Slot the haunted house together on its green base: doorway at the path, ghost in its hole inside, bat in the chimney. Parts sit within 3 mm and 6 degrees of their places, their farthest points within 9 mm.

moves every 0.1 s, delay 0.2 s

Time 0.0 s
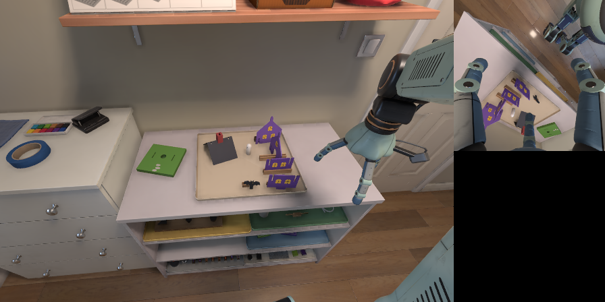C545 R580601336500600501407500464142t500418647i571541647m429541647e548509260

hold
B501502499
B504506496
B508511491
B512517487
B515522483
B519527479
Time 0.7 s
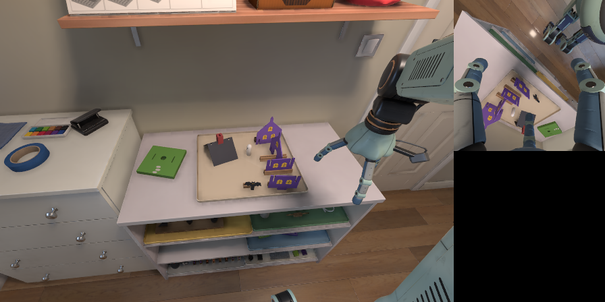C545 R580601336500600501407500464142t500418647i571541647m429541647e548509260

B522530477
B523532475
B524534473
B525535473
B526536472
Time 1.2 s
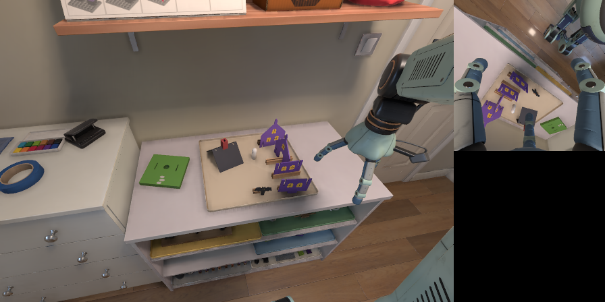C545 R580601336500600501407500464142t500418647i571541647m429541647e550509260

B525534473
B523533474
B521530477
B519526480
B516522483
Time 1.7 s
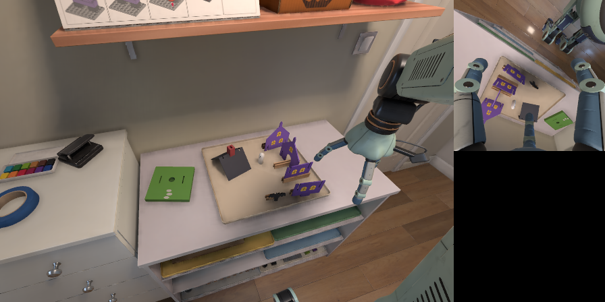C545 R580601336500600501407500464142t500418647i571541647m429541647e550509260

B512517487
B508512491
B504506495
hold
hold
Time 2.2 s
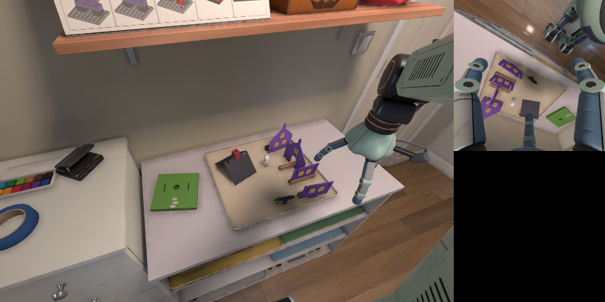C545 R580601336500600501407501464142t500418647i571541647m429541647e548509260

hold
hold
hold
R496505508500504500500t500512500i490494500m510494500
R491511516500509500500
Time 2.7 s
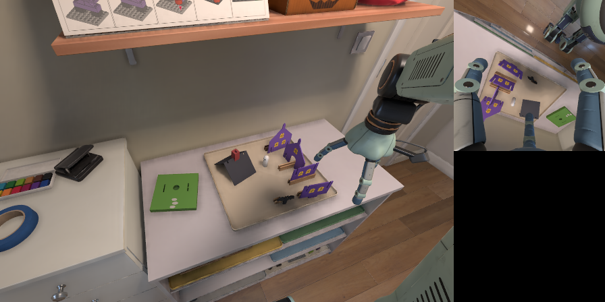C545 R580601336500600501407500464142t500418647i571541647m429541647e548509260

R486516525500513500500t500510499i491495499m509495499
R482519530500517500500t500507499i491495499m509495499
R480521533500518500500t500506500i490495500m510495500
R480522534501518500500t500505500i490494500m510494500
R481522534501518500500t500506500i489494500m511494500
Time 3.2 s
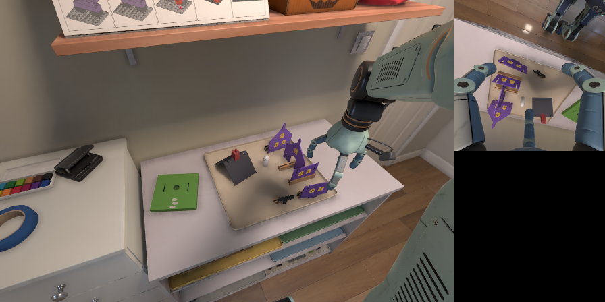C545 R573609347500600500401500486115t500434646i556532646m444532646e550511269

R481522533501519501500t500507500i490494500m510494500
R481522533501519501500t500508500i490494500m510494500
R481521533501519500500t500509500i490494500m510494500
R480522534501519500500t500509500i490494500m510494500
R480522534501518500500t500509500i490494500m510494500
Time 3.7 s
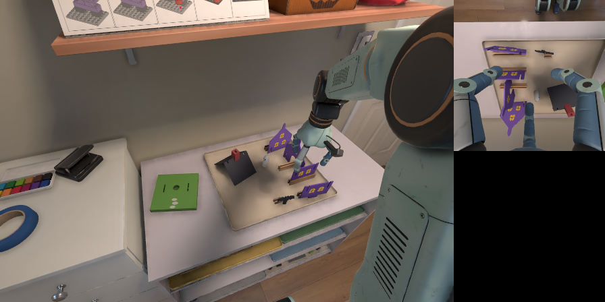C545 R562620365500600500402500520084t500444647i541524647m459524647e551517287

R481522533501518500500t500511500i496497500m504497500
R481521533501519500500t500512500i496497500m505497500
R481521533500519501500t500512500i497498500
R481522533500518501500t500503500i493497499m507497499
R482522532501518500500t500510497i483491494m516491494
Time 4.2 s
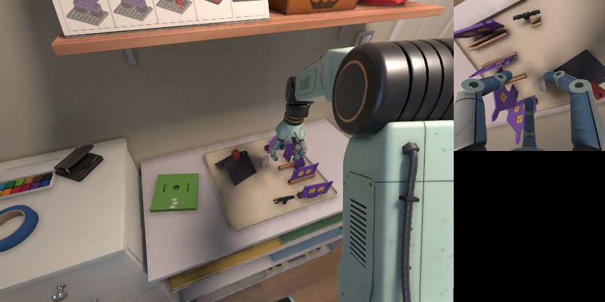C545 R551632383501600501415500553056t500461647i531517647m470517647e549528304

R482521530501517500500t500504499i496498499m504498499
R486520523501513500500t500501501i505503502m495503502
R492519515501508500500i509505503m491505503
R497511506
R499504501
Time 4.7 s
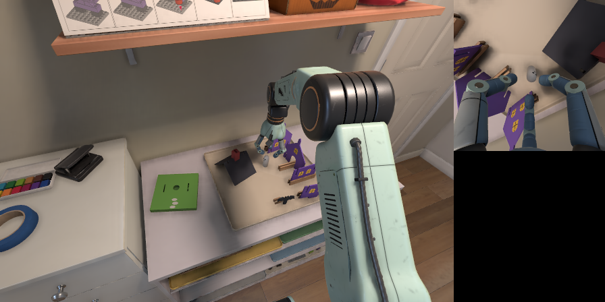C545 R541644398501600500434500575044t500468646i525515646m475515646e546543319

hold
hold
R500511500
R500523500500500501500t500506500i496497500m504497500
R500526500
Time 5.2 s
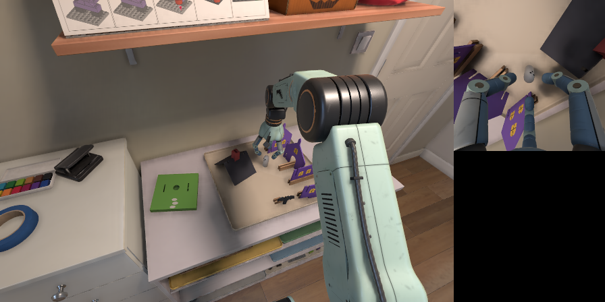C545 R541646399500600501435499576050t500467647i528516647m472516647e545545321

R500522499i496498500m504498500
R500512500t500504499i495498499m505498499
Rt500501500i499500500m501500500
hold
Rt500505500i497498500m503498500
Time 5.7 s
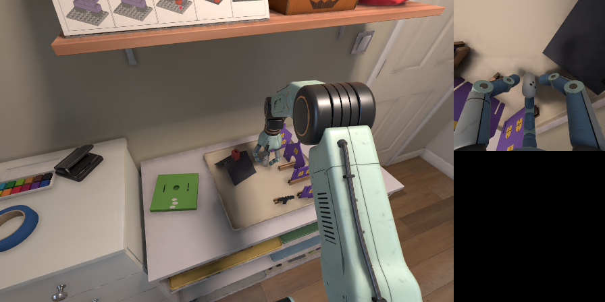C545 R541656399500600501435499576037t500474646i523513646m477513646e545549324

hold
Rt500505500i496498500m504498500
Rt500505500i496498500m504498500
Rt500505500i496498500m504498500
Rt500505500i496497500m504498500
Rt500505500i496497500m504498500
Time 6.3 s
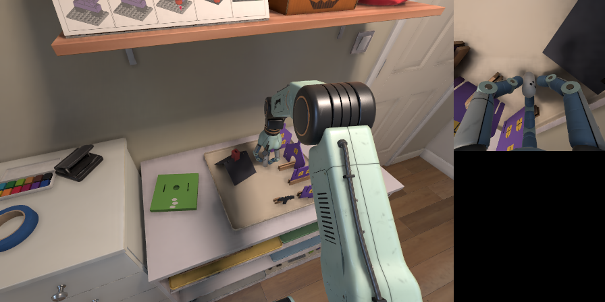C545 R541656399500600501435499576027t500480647i519511646m481511646e545549324

Rt500505500i496497500m504497500
Rt500502499i498499499m502498499
Rt500505497i494496496m506496496
R500499500i493496496m507496496
R500491500
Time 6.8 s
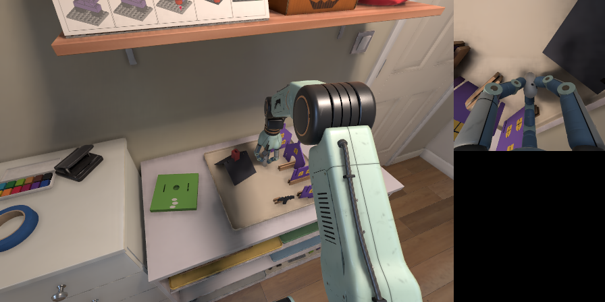C545 R541656399500600501435499576019t500485647i516509647m484510647e545549324

R500481500
R500477499
R500478500
R500487500
R500495500
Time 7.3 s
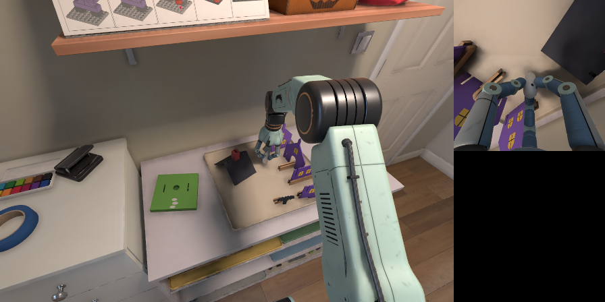C545 R541649399499600501435499576017t500485647i515509646m485509646e545546322

hold
hold
R490492497500497500500
R479484493500493500500
R468476488500489500500
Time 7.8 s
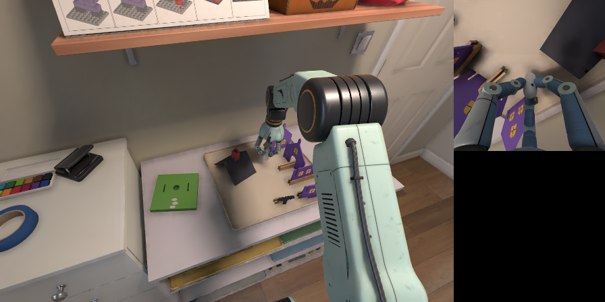C545 R540646398500600501435499576017t500485647i515509646m485509646e545545320

R460470486500486500500
R457468485500485500500
R456470485500484500500
R454479484499484500500
R451490483499483500500
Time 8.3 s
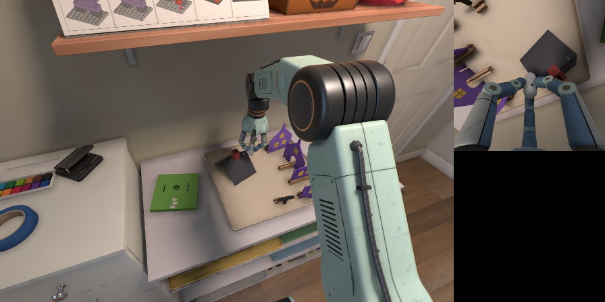C545 R521631391500600501419499558017t500485647i515509646m485509646e539537313

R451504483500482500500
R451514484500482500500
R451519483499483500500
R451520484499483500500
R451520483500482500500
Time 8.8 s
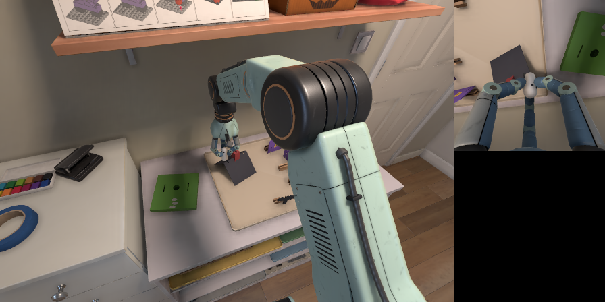C545 R495631381500600501404500529017t500485647i515509646m485509646e529535308

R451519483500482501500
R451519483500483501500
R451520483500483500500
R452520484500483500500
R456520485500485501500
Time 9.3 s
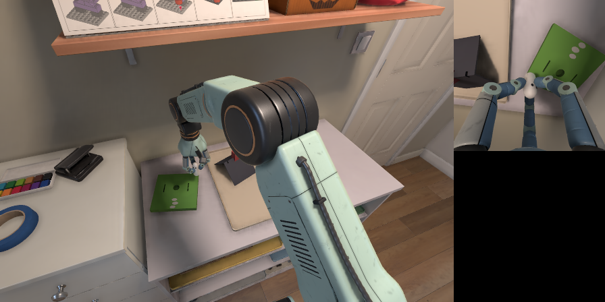C545 R468641371500600501400500496017t500485647i515509646m485509646e516542308

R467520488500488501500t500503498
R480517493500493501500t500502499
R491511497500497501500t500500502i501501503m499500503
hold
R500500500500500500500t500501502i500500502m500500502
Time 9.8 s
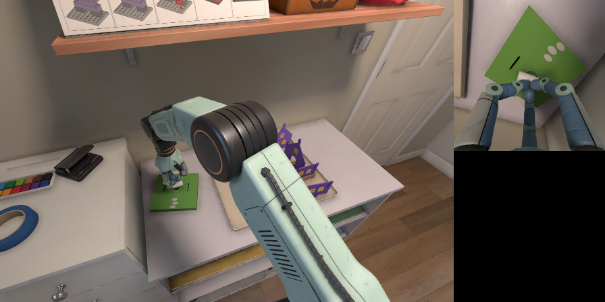C545 R451651365500600500403500475005t500490644i509505644m491506644e504551308

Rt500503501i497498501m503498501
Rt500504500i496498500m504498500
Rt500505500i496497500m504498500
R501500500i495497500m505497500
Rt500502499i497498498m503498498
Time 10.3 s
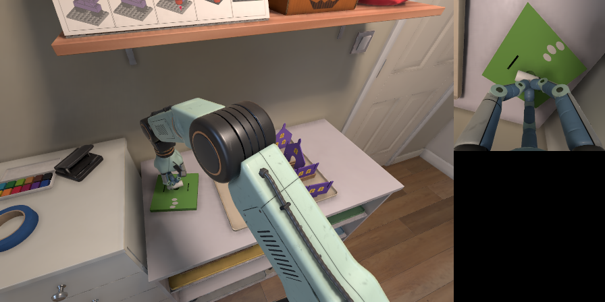C545 R450652365500600500403500475001t500493647i508505647m492505647e504551308

Rt500505497i494496496m506496496
hold
R500500500500502500500t500497500i502501499m498501499
R499500501500505500500t500481501i515508501m485508501
R499500502500508500500t500470500i524513500m476513500
R499500503500512500500t500477499i522512500m478512500
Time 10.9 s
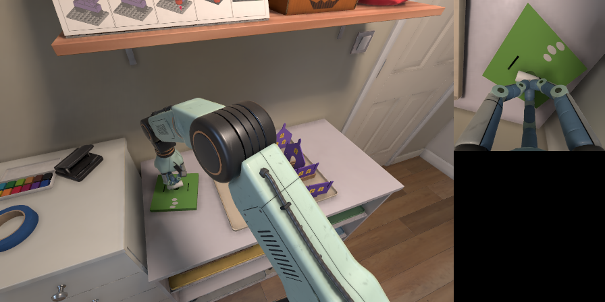C545 R451652365500600501403500476000t500493647i507505647m493505647e504551308

R498500503500515500500t500487499
R498500503500515501500
R498500503500513501500
R499500502500511500500
R499500501500508500500
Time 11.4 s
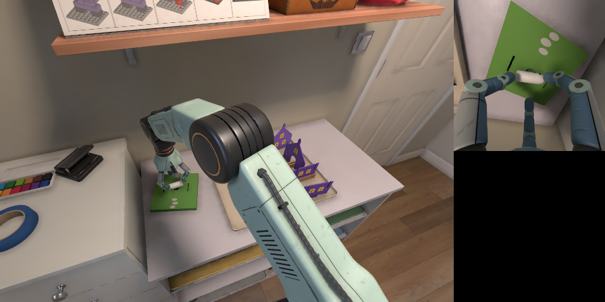C545 R450652366500600500400500498056t500464647i531518647m469518646e503552309

R499500501500504500500
R500500501500502500500
hold
hold
hold
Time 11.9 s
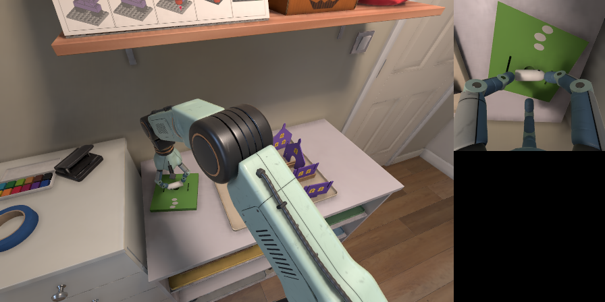C545 R449652367499600500401499511057t500463647i532518647m468518646e503553309

R500506500500499500500
R500511501
R500514501500499500500
R500513500
R500512500
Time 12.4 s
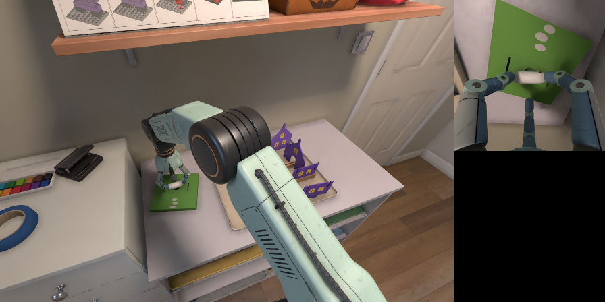C545 R449655367499600500401499510057t500463647i532518647m468518646e503554310

R500511500
R500508500
Ri499500500
hold
Rt500506500i495498500m505498500
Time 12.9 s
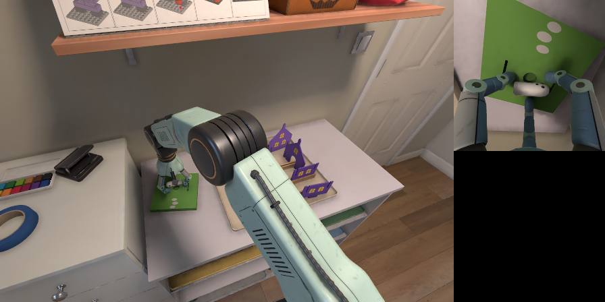C545 R449660367499600500400499510058t500463647i533518646m468518646e502557311

Rt500512500i490494500m510495500
Rt500512500i490494500m510494500
Rt500502500i498499500m502499500
Rt500505498i494497498m506496498
Rt500506498i494497498m506497498
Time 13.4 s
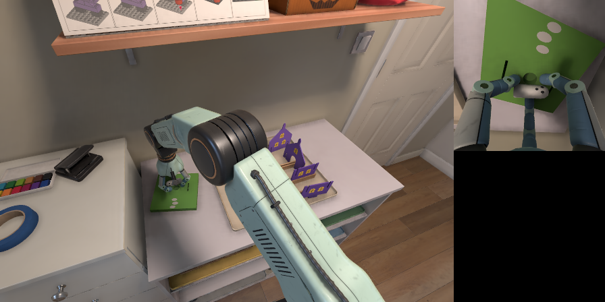C545 R449660367499600500400499510037t500474647i524513647m477513646e502557311

hold
hold
Rm504497499
R499499500500497500500m504496499
R499498500500493500500
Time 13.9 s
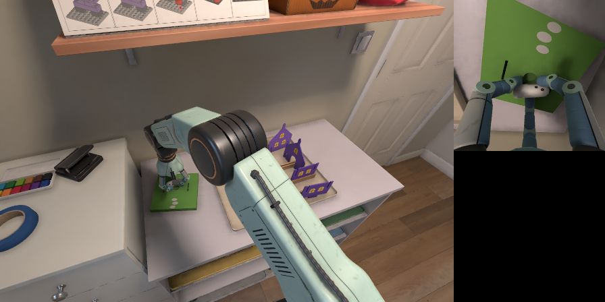C545 R449660367499600500400499510030t500478645i520511645m479513646e502557311

R500497499500488500500i497500499m505496498
R500497499501484500500
R500499499500482500500
R500500499500481500500i497500500
R500500499500482500500
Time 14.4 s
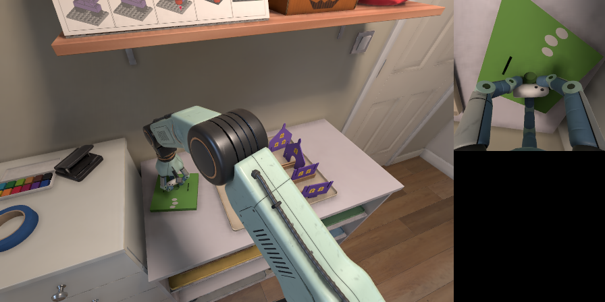C545 R449659367499600501401499489029t500478646i519511645m479512646e502556310

R499499499500482500500
R499499499500481500500
R500500499500482500500
R500500499500482500500
R500500499500481500500i497498499m504497499
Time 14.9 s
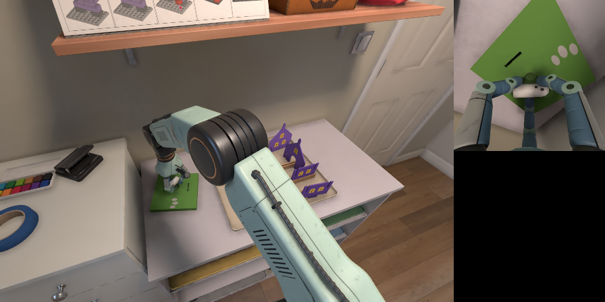C545 R449659366499600501410500456029t500478646i519511646m479512646e502556310

R499499499500481500500
R499499499500482500500
R500500499500482500500t500503499i497499499m505497498
R500500499500482500500i497500499
R500501499500483500500
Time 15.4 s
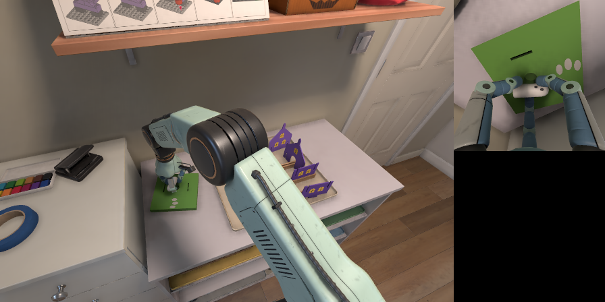C545 R449658366499600501431500428029t500478646i519510646m479512646e502556310

R500502499500485500500
R500502499500489500500
R500502499500493500500i498500499m504497498
R500501500500496500500t500501500i499500500m501499500
Rt500499500i501501500m499501500
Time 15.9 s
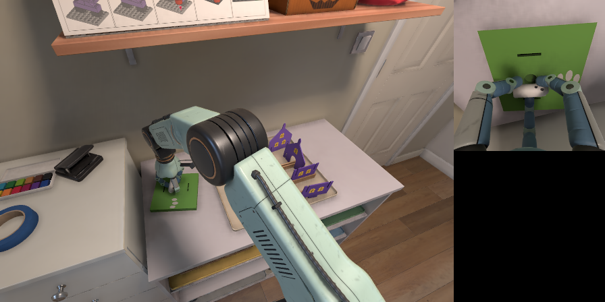C545 R449659365499600500452500412029t500478646i519510646m479512646e502556310

R500500500t500497500i503502500m497502500
Rt500495500i505503500m496502500
Rt500492501i507504501m494503500
Rm496502500
Ri504503501
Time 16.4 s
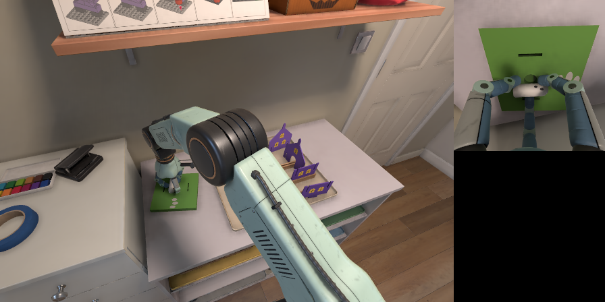C545 R449659365499600500454500411037t500474646i523512646m476514647e502556310

Rt500498500
hold
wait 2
R499493499503498499500t500499500i501501500m499501500
R499486498507496499500t500501500i499499500m501499500
R499486497510493499500t500504499i494497498m505497498
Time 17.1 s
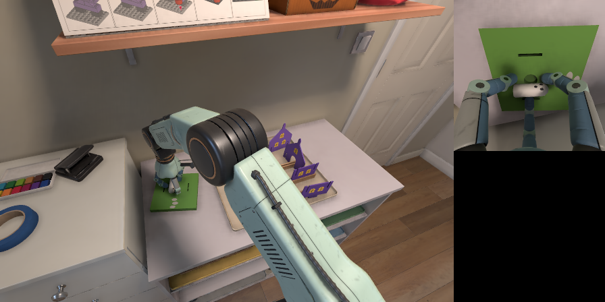C545 R449659365499600501454500411047t500468646i528516647m473516647e502556310

R500492496513491499500t500500501i499500500m501500500
R500497496514491499500t500503499i496498499m504498499
R499498495515490499500t500500501i501501501m499500501
R499499496515490499500
R499499496515490498500m498501501
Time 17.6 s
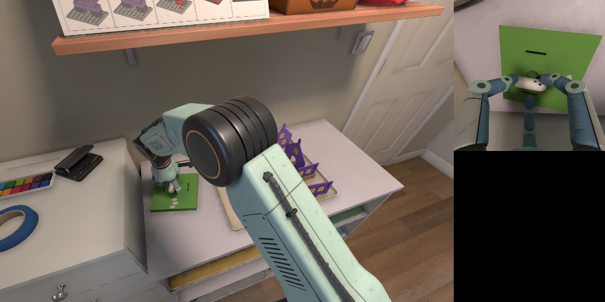C545 R448654364499597523468521408041t500471646i524514646m476514646e503546303

R500500495515490497500i501500500
R499500495516490497500
R499501496516491497500
R499500496515491496500t500500499
R499500496516491495500
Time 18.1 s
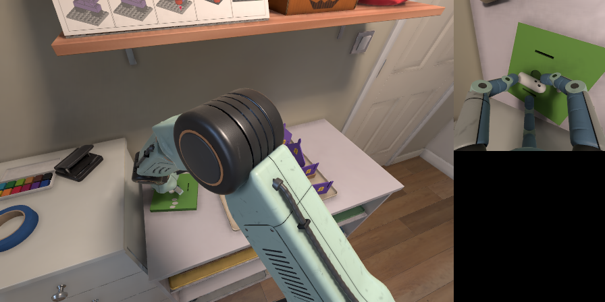C545 R448654362495587549486548413043t500470647i526515647m474515647e503540296

R499500496516492495500
R499500497514493496500
R499500498512494496500
R499500498509496497500
R499500499505497498500
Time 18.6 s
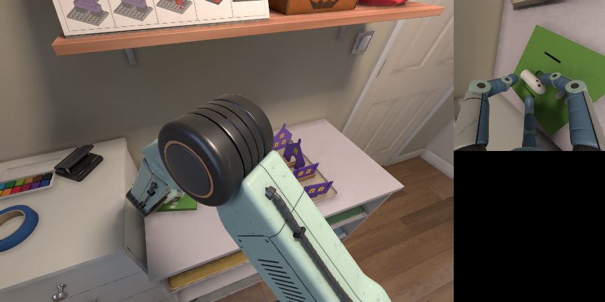C545 R448654361493572569502570428043t500470646i526515647m474515647e500540292

hold
R500500500501500500500
hold
hold
R500505501
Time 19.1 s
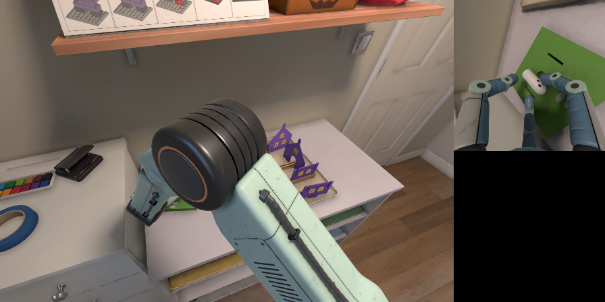C545 R447654360492567574506574433043t500470646i526515647m474515647e498541292

R501510501500499500500
R501512500
R500511499
R500506500
hold
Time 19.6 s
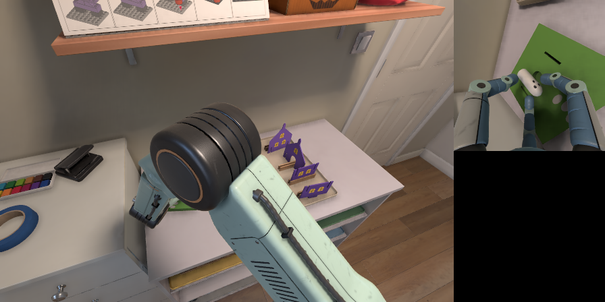C545 R447658360491567574507574433043t500470646i526515647m474515647e496543293

hold
Rt500505500i495499500m505498500
Rt500511500i490495500m511495500
Rt500511500i490495500m511495500
Rt500506500i495498500m505498500
Rt500503499i496498498m505498498
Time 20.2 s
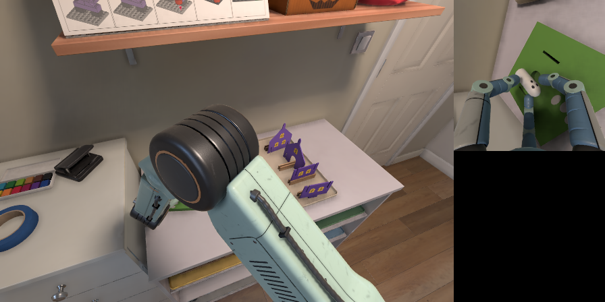C545 R447658360491567574506574433033t500475646i522512646m478512647e496544293

Ri495498497m505498497
Rt500503499i493497498m507497497
Ri494498498
hold
Ri494498498
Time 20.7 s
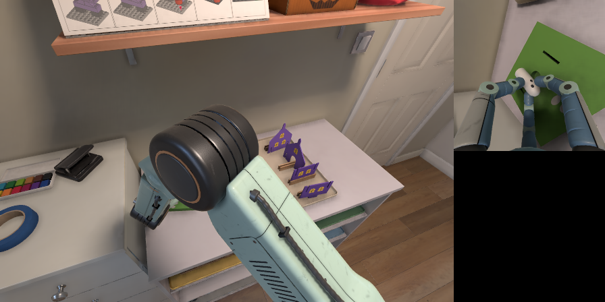C545 R447659360491567574506574433020t500483646i517508646m483508646e496544293

hold
hold
R500497500
R500494500
R500491500
R500490500
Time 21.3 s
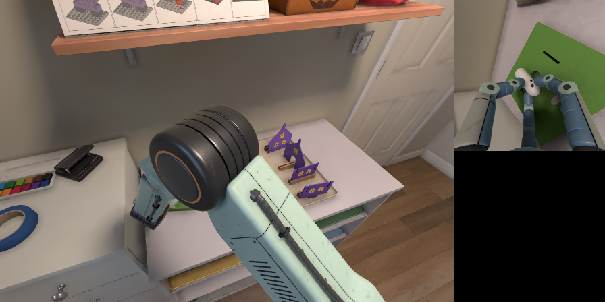C545 R447658360491567574506574434019t500484646i517508646m484508646e496544293

R500493500i493499498
hold
hold
hold
R500499500498502501500
